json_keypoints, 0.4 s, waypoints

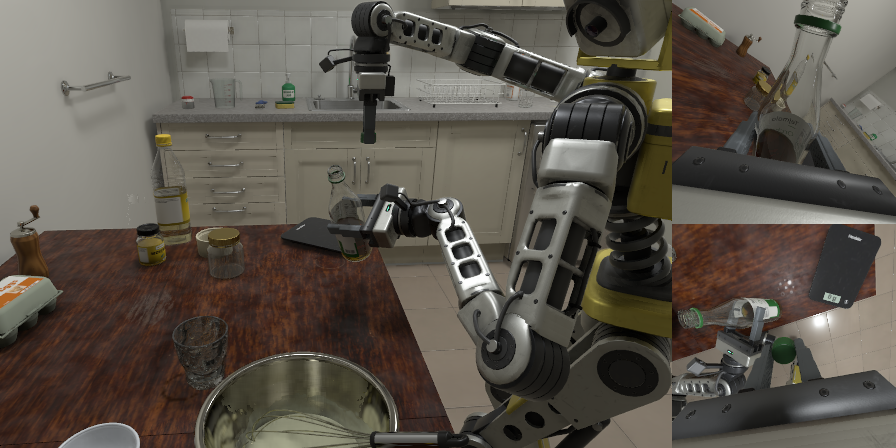R 440 116 1081, 0 0 -100, 55 -84 0, 30. L 442 206 942, 99 6 -15, 13 -87 48, 64. Camera -11 911 1261, 51 -77 -38, -83 -56 1
{"right": {"points": [440.3, 115.7, 1201.3, 426.6, 137.0, 1081.4, 454.2, 95.0, 1081.3]}, "left": {"points": [323.9, 199.2, 960.2, 447.5, 169.6, 962.2, 437.0, 242.6, 921.4]}}

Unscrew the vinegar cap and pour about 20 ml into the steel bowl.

{"right": {"points": [439.9, 115.7, 1201.6, 434.7, 124.3, 1081.6, 445.7, 107.6, 1081.6]}, "left": {"points": [316.7, 244.8, 965.4, 441.9, 252.3, 973.0, 419.6, 304.7, 925.3]}}
